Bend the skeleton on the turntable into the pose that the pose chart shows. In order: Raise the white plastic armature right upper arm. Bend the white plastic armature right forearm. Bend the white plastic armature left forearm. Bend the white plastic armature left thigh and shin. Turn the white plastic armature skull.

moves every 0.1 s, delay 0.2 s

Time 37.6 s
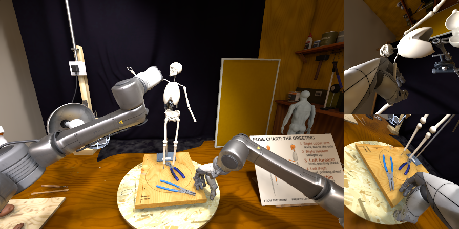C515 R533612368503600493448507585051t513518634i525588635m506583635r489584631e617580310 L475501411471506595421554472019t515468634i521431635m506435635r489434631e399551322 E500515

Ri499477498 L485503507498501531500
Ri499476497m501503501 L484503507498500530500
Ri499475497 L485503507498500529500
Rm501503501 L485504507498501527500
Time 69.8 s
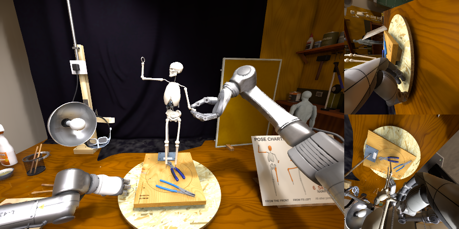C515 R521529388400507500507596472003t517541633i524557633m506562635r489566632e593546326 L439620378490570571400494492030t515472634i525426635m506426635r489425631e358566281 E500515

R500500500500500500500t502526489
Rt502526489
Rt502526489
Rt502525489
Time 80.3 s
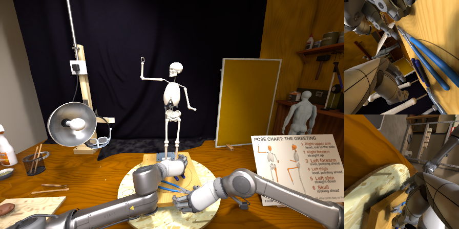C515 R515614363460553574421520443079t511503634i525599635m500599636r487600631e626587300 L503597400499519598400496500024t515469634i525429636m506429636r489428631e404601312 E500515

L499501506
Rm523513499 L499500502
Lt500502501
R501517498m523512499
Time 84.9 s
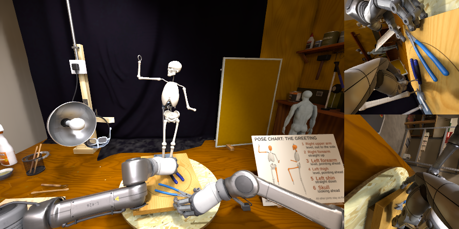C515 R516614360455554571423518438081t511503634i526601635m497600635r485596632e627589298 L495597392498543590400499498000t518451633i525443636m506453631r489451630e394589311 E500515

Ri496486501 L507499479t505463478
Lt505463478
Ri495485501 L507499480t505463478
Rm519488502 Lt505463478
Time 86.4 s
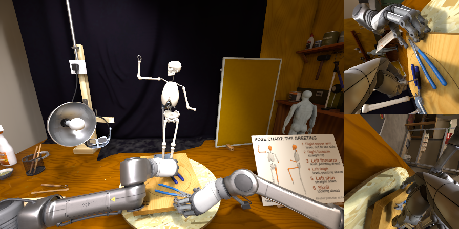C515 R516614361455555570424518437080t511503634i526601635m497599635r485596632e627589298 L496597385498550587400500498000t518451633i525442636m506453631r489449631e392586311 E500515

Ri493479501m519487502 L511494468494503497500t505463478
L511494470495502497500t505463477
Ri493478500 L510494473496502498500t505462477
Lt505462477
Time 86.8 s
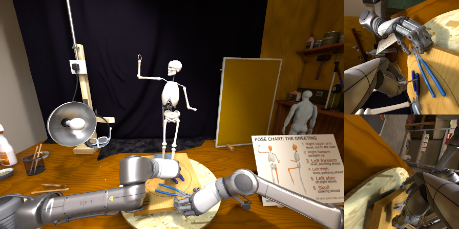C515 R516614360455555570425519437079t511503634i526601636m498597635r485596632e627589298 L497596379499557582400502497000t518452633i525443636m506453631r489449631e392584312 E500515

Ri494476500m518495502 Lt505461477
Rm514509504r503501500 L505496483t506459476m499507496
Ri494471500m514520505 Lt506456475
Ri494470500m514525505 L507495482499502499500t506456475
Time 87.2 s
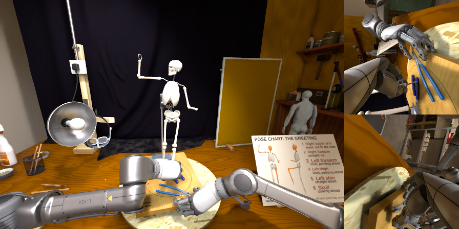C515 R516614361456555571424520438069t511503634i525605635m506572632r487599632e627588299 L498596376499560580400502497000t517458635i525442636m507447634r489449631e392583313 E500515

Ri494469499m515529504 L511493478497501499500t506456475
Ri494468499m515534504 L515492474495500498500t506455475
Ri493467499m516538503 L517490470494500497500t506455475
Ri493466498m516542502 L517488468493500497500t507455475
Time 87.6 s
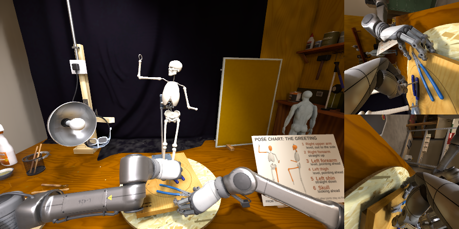C515 R516614361457556571425521437068t511504634i526604635m507572632r489600632e627587299 L499596375499561579400502497000t517459635i525442636m507448635r489449631e393582313 E500515

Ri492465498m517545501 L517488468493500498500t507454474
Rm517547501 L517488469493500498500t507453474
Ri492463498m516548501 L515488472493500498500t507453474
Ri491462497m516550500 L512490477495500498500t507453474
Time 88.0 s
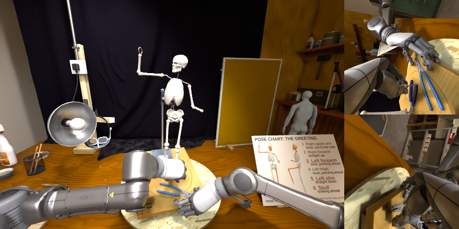C515 R516614361457556571425521437069t511504634i527604635m508574630r489600632e627587299 L503593369498568573400504494000t517461636i525443636m507448634r489451630e396580316 E500515

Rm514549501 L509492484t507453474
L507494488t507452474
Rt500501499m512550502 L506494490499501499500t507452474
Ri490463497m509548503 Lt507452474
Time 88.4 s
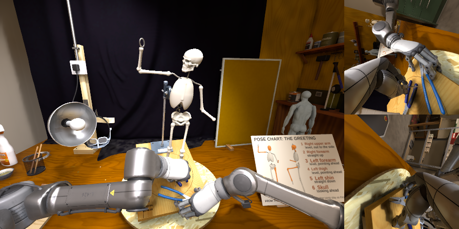C515 R517615361458556571426524438073t511503634i529604635m510579626r489600632e627586300 L505591365498572569400505492000t517461636i526443636m507449634r489454629e398578318 E500515

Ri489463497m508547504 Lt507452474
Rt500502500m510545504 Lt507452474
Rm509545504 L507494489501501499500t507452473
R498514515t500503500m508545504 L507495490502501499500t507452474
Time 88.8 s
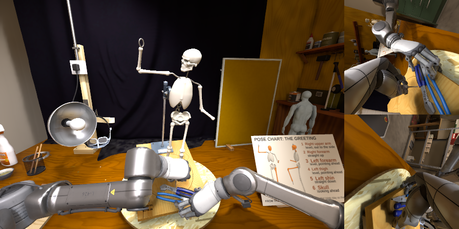C515 R517615360458557571426524437076t511502633i527604635m509584625r489600632e627586300 L505591365498573569400504492000t516461636i526443636m507449634r489454629e398578318 E500515

R498513516m507545504 L506496491503501500500t507452474
Rm506545504 L505496492503501500500t507452474
R498512516t500502501m505544505 L506497492504501500500t507452474
Rt500502501m505543505 L506497492505502500500t507452474
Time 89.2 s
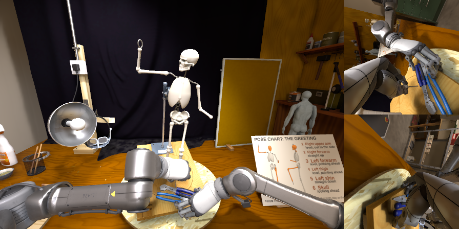C515 R516615361458557571426524437076t511503633i525605634m507585625r489600632e626586301 L505592366497570571400504492000t516461636i526443636m507448634r489454629e398579318 E500515

R499511515 L506498491506502501500t507452473
R499510515m506542505 L506498491506501501500t507452474
R499509515 L506499492506501500500t507452474
Rt500499500m507540506 L505499492506502500500t507452474
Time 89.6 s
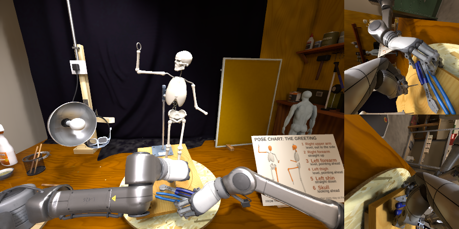C515 R516615361457557570426523437076t511505634i523607634m505587625r489600632e626586300 L504592367496565576400503492000t516461636i526443636m507447635r489452630e398580317 E500515

R498508514t500498500m508539506 L505500491506502501500t507452473
R498508514i495458499m508538506 L506500490506501501500t507452473m498511492
R499508514m509537506 L506499490506501501500t507452473
Rm509536505 L506499490505502501500t507451474
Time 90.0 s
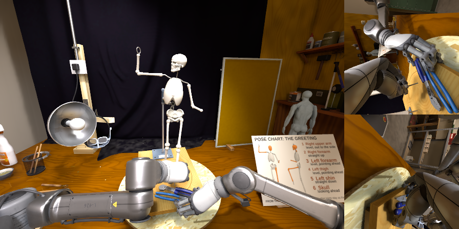C515 R516615361457557570426522437077t511505634i523609633m505588626r489600632e626587300 L504593370495559581400501493001t516462636i526443636m507446636r489449631e398583316 E500515

R500509513m510534505 L506499489505502500500t507451473r500508496
R500509513 L506498488t507450473
R500509512i496457499 L506497487t507450473
Rm511532503 L506497487t507450473m504513492
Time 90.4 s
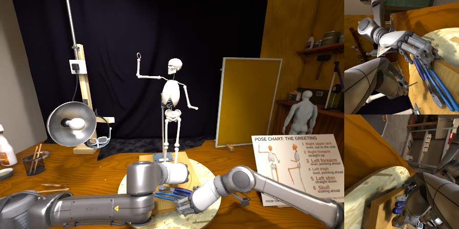C515 R516614362457557570425521437080t511504634i523610633m505590629r489600632e626586300 L503594372493554584400499493003t516463636i525444635m502445636r488445633e398585315 E500515

R500510512m511531502 L506497490t507450473
Rm512532502 L505498491t507450473
Ri497457499m512532501 L505498493t507450473
L504498495t507450473
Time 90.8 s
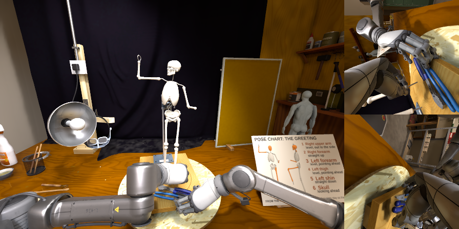C515 R516613362457557570425521437081t511503634i523609633m506592631r489600632e626586301 L503595373494553584400500493003t516464636i525444635m505444637r488444634e398585316 E500515

R499512513i497458499m512531500 L503498497t507450473
L502498499t507450473
Rm511531500 L501499502t507450473
L500499504t507450473
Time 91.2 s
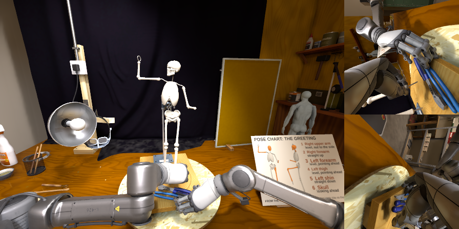C515 R516613363457556571425521438081t511503634i524609633m507593632r489600632e625587301 L503595374494553585400500494003t516463636i525444635m506444636r488445633e398585316 E500515

L498499507t507450473r501509495
Rm510532500 L497499508t507450473
Rm510533499 L497499508t507451473
Ri497459499m510534499 L498499507t507451474i494525487
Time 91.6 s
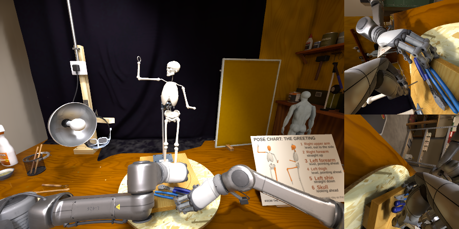C515 R515613364458556571424521439080t511503634i524608634m507592633r489600632e625587302 L503595376495553585400500494003t516463636i525444636m506444636r489445633e397585316 E500515

R500512508m510535498 L500499501t505458477i493527485m499508495r500505498
L501499498501500500500t505461478r500503499
Rm510535498 Lt504462479i494527485m500507496
Rm510536498 Lt504462479r500504498
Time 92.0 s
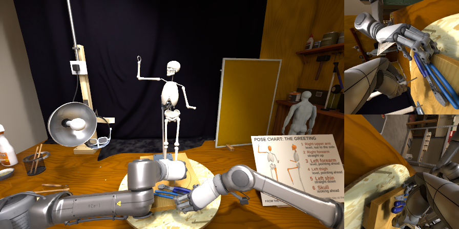C515 R516613364458556571424521439080t511503634i525608634m507592633r489600632e625587302 L502595378495553585400500494000t518454634i525444635m506450633r489450630e397585316 E500515

R500512510m510536497 L502498496t504463480
R499510514m510537497 L503497493498501499500t504464480
R499510516 L503497489496501498500t504464480i494527485
R499510515m510534497 L504496486495501498500t505461477i495524488r500504498
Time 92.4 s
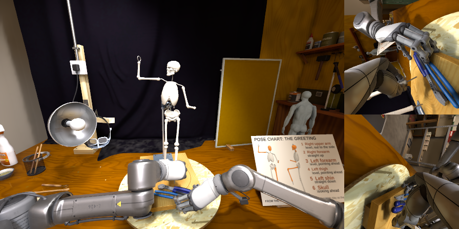C515 R516613364458556571424521439080t511503634i525608634m507592633r489600632e625587302 L502595378494552585400500493000t518453633i525444635m507451632r489450631e397585316 E500515

L506495483494501498500t505460477i495523488
Rm510528498 L507494482495502498500t506460477
Rm509526498 L507494481496502498500t506459476
Rm509525499 Lt506459476
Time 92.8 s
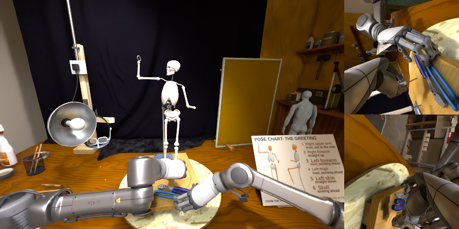C515 R515612364457557570425520437086t511503634i527611633m507601633r489600632e625587302 L502595377494557582400501493000t518455634i525444635m507451633r488450630e397583316 E500515

Rm509524500 Lt506459476
Rm509522500 Lt506459476
Rm509521501 Lt506458476
R501510513m509520501 L508495482t506458476
R500508515m509518501 L509495481498502499500t506458476
R500507516m509517501 L510494480t506458476
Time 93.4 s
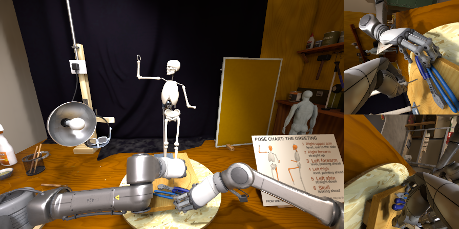C515 R515612364457557570425520437087t511503634i527612633m506602633r489600632e625587301 L502594376495560580400501493000t518456634i525444636m507451633r488450630e397582315 E500515

Rm509515501 L509494479498503499500t506458476
Rm509513501 L509494478498503498500t506458476
Ri491455500m509511502 Lt506458476
Rm509510502 L509495480499502499500t506458475
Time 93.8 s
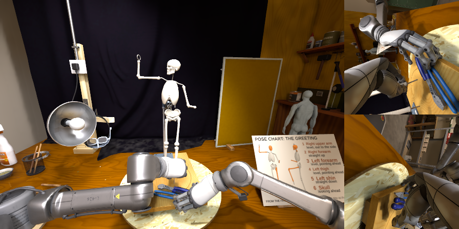C515 R515612364456558569426520436089t511503634i529612633m506605634r489600632e624586302 L503594375495561579400501493000t517456634i525443636m507451633r488451630e397581316 E500515

Rm509509502 Lt506458475
Rm510507501 Lt506458476
Rm510505501 Lt506457476
Ri490455500m510503501 Lt506457475
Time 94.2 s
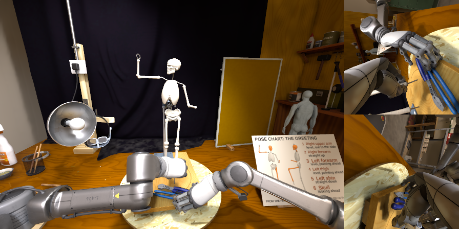C515 R515612364456558569426520436089t511503634i529612633m505606636r489600632e624586302 L503594375496562579400502493000t517456635i525443636m507451633r488451630e397581316 E500515

Rm511502501 Lt506458475
Rm511500501 Lt506458475
Rm511499501 Lt506458475
Rm511498501 Lt506457475
Rm511496501 Lt506457475
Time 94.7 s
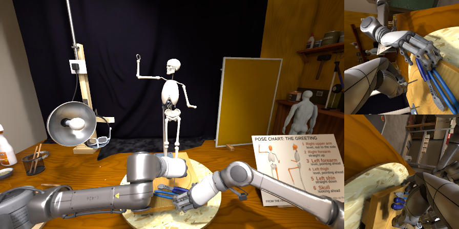C515 R515612364456558569426520436089t511503634i528612633m505606636r489600632e624586302 L503594375496562578400502493000t517456635i525443636m507451633r488451630e397581316 E500515

Ri490455499m511495500 Lt506457475
Ri489455499m511494500 Lt506457475
Rm512493500 Lt506457475
Rm512493500 Lt506457475
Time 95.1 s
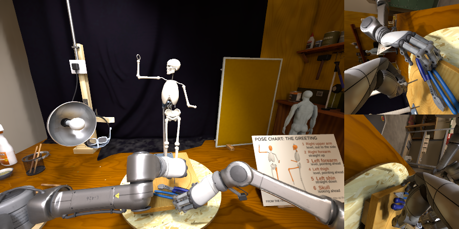C515 R515612364456558569426520436088t511503634i528611633m505605636r489600632e624586302 L503594375496562578400502493000t517456635i525443636m507451633r488451630e398581316 E500515

Rm512492500 Lt506457475
R502508516505508497500m512491501 Lt506458475
R502510516505508501500m512491501 Lt506458475
R503512516504509504500i489457499m512490501 Lt506458475
R503514516503509506500m512489501 Lt506457475
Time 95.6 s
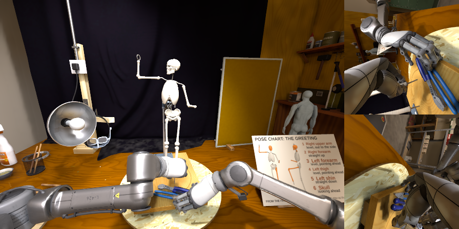C515 R515612364456558568426520435087t511503634i528610633m505603635r489600632e624586302 L503594375496562578400502493000t517456634i525443636m507451633r488451630e398581316 E500515

R503515516503509507500i488457499m512488500 Lt506457475
R502515516503509508500i488457499m512487500 Lt506458475
R502515516503509508500 Lt506458475
R501515516502509507500m512486500 Lt506458475
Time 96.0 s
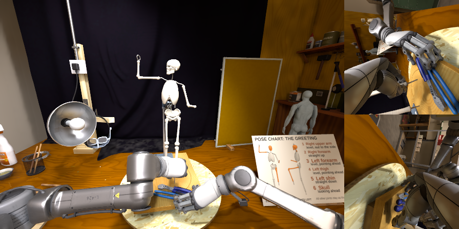C515 R515614364448553567424508435087t511503634i528610633m505603636r489600632e625595297 L503594375496562578400502493000t517456634i525443636m507451633r488451630e398581316 E500515

R501516516501509506500t500506500i493478503m503496500r500498500 L508496481t506458476
R501517516500510505500t500507500i496484503m499500499r500497500 L509495479498502499500t506458476
R501518516498510504500t500507500i496486503m497500499 L510494476496502499500t506458476
Rt500505501 L511493475496502499500t506458475
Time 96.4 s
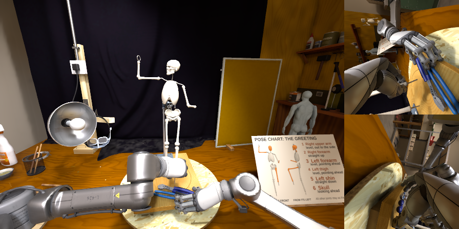C515 R515615364441545568424499435087t511502634i528610633m509601636r489599632e624605292 L503594375496562578400502493000t517456634i525443636m507450633r488450630e398581317 E500515

Rt499503501i495481504 L512493475496502498500t506458475
Rt499502501 L513492475496502498500t506458475
R500500500500500500500t499502500 L500500500500500500500t506457475
Rt499502500 Lt506457475
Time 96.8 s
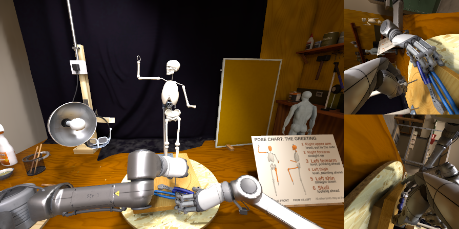C515 R516615366443542571422500437085t512508634i530617631m507601635r489597632e624606291 L504593373496566575400503492000t517456634i525443636m507450633r488451630e398580317 E500515

Rt499502500 Lt505461477i494525487
Rt499501500 Lt505464478
Rt499501500 L501498495t505464478
R500500503t499501500 Lt505464478
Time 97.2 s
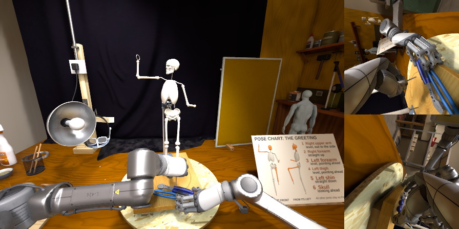C515 R516614364442542569424502435081t512508634i528611633m506601635r489597632e624605291 L503593373496566575400502492000t519450632i526444636m507451632r489452629e398579317 E500515

R500500503500503500500t499501500 Lt505464478
R500499503500503497500t499501500 Lt505464478
R500497503500503494500t499500500m500501500 Lt505464478
R499496502501503492500t499500500i497486503 Lt505464478
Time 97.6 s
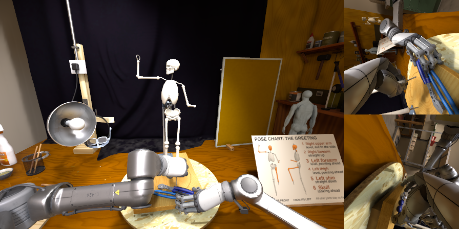C515 R516614364442543569424501435081t512508634i528611633m506601635r489597632e624605291 L503593373496566575400502492000t519450632i526444636m507451632r489452629e398579317 E500515

R498495502501503490500t499495499i497488502m500498500r500503500 Lt505464478
R498495502501503489500i497485503m500497500 Lt505464478
R499495502501503490500i497483502 Lt505464478
R500497502501503494500i497481503 Lt505464479
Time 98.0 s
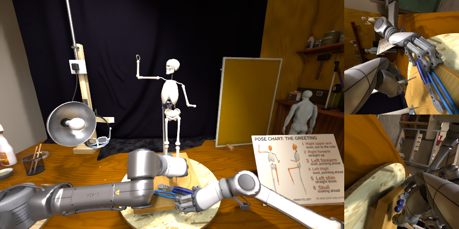C515 R516613364448549570424510436082t511508634i527610633m506601635r489597632e625596295 L503593373496566575400502492000t519450632i526444636m507451632r489452629e398579317 E500515

R500498503i497478503 Lt505464479
Ri497477503 Lt505464479
R500499499500500500500i496475502 L500499499500500500500t505464478
Ri496474502 Lt505464478r500501500
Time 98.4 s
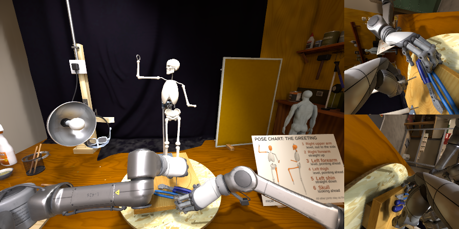C515 R516613363454553571424517437084t511504634i527609633m506599635r489600632e626589299 L504593373496566575400502492000t519450633i526443636m507451632r489452629e398579317 E500515

Ri496477501 Lt505464478i493526486
Ri497479500 Lt505465478
Lt505465478r501502499
Ri497480500 Lt505465478
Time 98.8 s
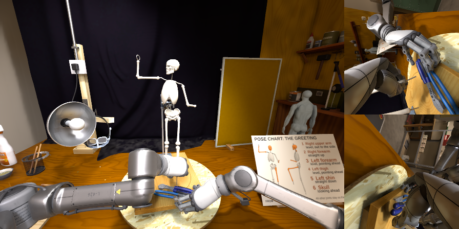C515 R515613362452554569425517436079t511503634i525600635m506598635r489600632e626590299 L504593374495566575400502492000t519450632i526443636m507451632r488452630e398579317 E500515

R499497505503502497500 Lt505465479
R499496507505502493500 Lt505465479r500502499
R499496507504503493500 Lt505465478
R500497507503503495500m501501500 Lt505465478
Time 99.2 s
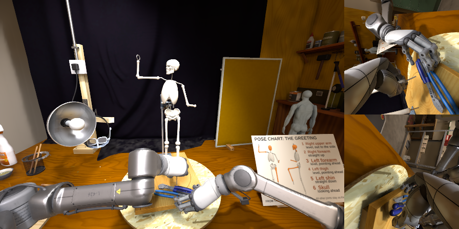C515 R515612362454554570426520436079t511504634i525599635m506598635r489600632e625589299 L504593374495566575400502492000t519449632i526443636m507451632r489451630e398579317 E500515

R500498506i497479500 Lt505465478
Ri497478500 Lt505465479
L499499495t505465478
Ri496477500 Lt505465478
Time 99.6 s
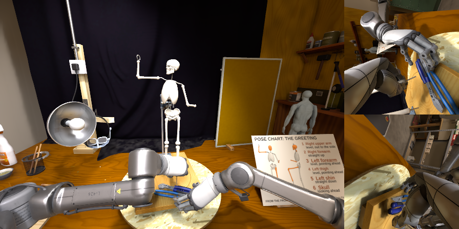C515 R515611363457556571427525436080t511504634i525600635m506599635r489600632e625584302 L503593374495566575400502492000t519449632i526443636m507451632r489451630e398579317 E500515

Rm501501501 Lt505465478
R501501505 Lt505465478
R502504504i496476499 Lt505465478
R503506504 Lt505465478
R503508504 Lt505465478
R504510504i498478499 Lt505465478
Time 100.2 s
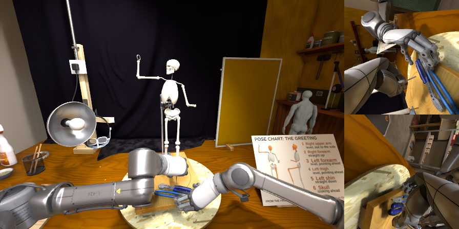C515 R516612363457555571427525436078t511504634i524599635m505597635r489600632e625585301 L503593374495566575400502491000t519449632i526443636m507451632r489451630e398579317 E500515

R504511504m503505500 Lt505465478
R503512504i500480500m504506501 Lt505465478
R503513504m505508501 Lt505465478
R503514504i500483500m506510501 Lt505465478
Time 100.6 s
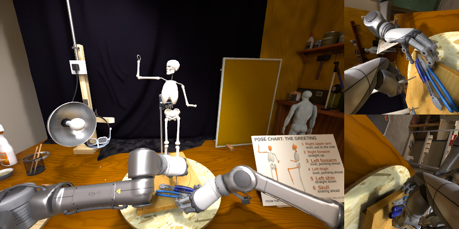C515 R517613363456554571426523437075t511504634i522595635m502594635r488599632e626586300 L503593375495566575400502491000t519450632i526443636m507451632r489451630e398579317 E500515

R503514504i501484500m507511501 Lt505465478
R503515504501502495500i501485500m509512501 Lt505465478
R503515504i501486500m510513501 Lt505465478
Ri500488500m511513501 Lt505465478
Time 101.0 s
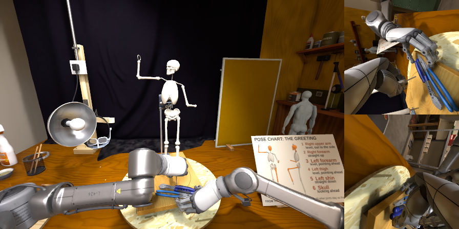C515 R517614363455554572426522437074t511504634i524594636m501594634r488599632e627588299 L503593375495566575400502491000t519450632i526443636m507451632r489451630e398579317 E500515

Rm512514501 Lt505465478
Ri499490500m513515501 Lt505465478
Rm514515501 Lt505465478
Ri499491500m515516501 L501499495t505465478
R502516503i499492500m516516501 L505499497t505465478
R502517503i499493500m517517501 L509499498t505465478
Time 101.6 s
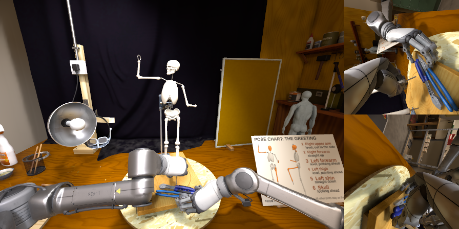C515 R517614363455553572425521437075t511504634i525594636m501595634r488600632e627588299 L503593375495566575400502491000t519450632i526443636m507451632r489451630e398579318 E500515

Rm518517501 L512498499t505464478
R501518502i499495500m519518501 L514497500t505464478
R501518502m520519501 L514497500t505464478
Ri498496500m521519501 L512496500t505464478r500502499
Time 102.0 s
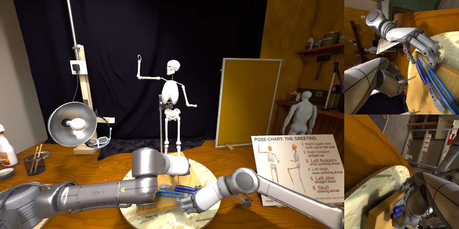C515 R518614363455553572425521437075t511504634i525594636m501595634r488600632e627589299 L506593376495566575400502491000t519450633i526443636m507451632r489453629e401580319 E500515

Ri498497501 L509495499t505464478
Ri498498501m521519501 Lt505464478
Lt505464478
R501518502i499498500m522518500 Lt505464478
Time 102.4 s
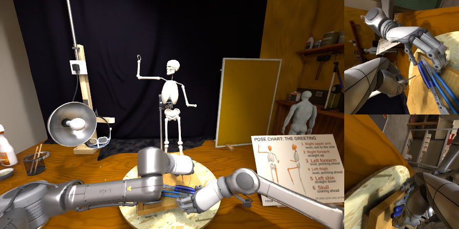C515 R518614363455553572425521438076t511504634i525595636m501596634r488601632e627589298 L509594377495566575400502492000t519450633i526443636m507451632r489454628e404580320 E500515

L500500500500500500500t505464478
Lt505464478
Ri500497500 Lt505464478
Lt505464478
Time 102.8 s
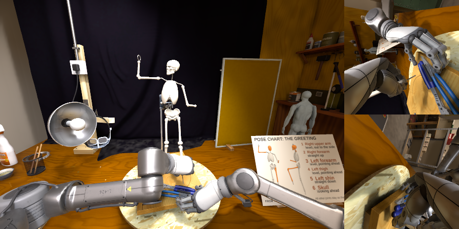C515 R518614364455553572424520438078t511504634i524598636m500599635r487601632e627589298 L509594377495566575400503492000t519450632i526443636m507451632r489455628e404580321 E500515

Lt505464478
Ri500498499 L500500501t505465478
Rm522515500 Lt505465478
Li494525487m498506497
Lt507467479
Ri500499501m522514501 Lt507468479i494525487
Rm522513501 L500500500t507470479m500501499
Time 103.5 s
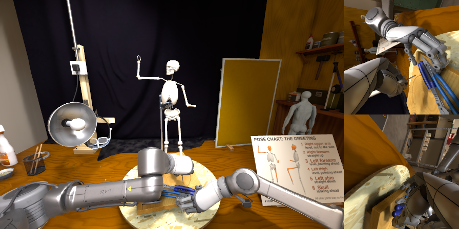C515 R518614364455552572424520438079t511503633i525597635m500600635r487601632e627589298 L509594378495566575400503492000t519449632i526443636m506452632r489455628e404580321 E500515

Lt507471479i495525487r500498501
Lt506472480
Ri500499500m522511500 Lt504481487i498516493r500499501
Lt501499496i502502500m500499500r499500500
